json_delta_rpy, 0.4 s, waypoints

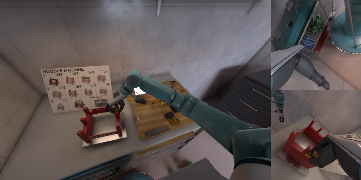R 459 -12 923, -1 1 -100, 11 99 1, 21, tips 15 29 124, 22 65 125, 5 66 125. L 25 337 610, -38 27 -89, -88 21 43, 96, tips 15 12 123, 21 -106 124, 4 -106 125. Base. Head -17 43. Camera 150 -25 1359, 69 -22 -69, -30 -95 0

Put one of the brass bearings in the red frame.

{"right": {"position": {"x": 0.1, "y": 0.1, "z": -11.0}, "rotation": {"roll": -0.2, "pitch": -0.6, "yaw": -0.4}, "grip": 0.21, "thumb": {"thumb_x": -0.5, "thumb_y": -0.6, "thumb_z": 0.0}}, "left": {"position": {"x": 0.0, "y": -0.2, "z": 0.1}, "rotation": {"roll": -0.5, "pitch": -0.6, "yaw": -0.3}, "thumb": {"thumb_x": 0.0, "thumb_y": -0.1, "thumb_z": 0.0}}, "base": {"forward": -0.2, "left": -0.3, "turn_left": 0.0}}
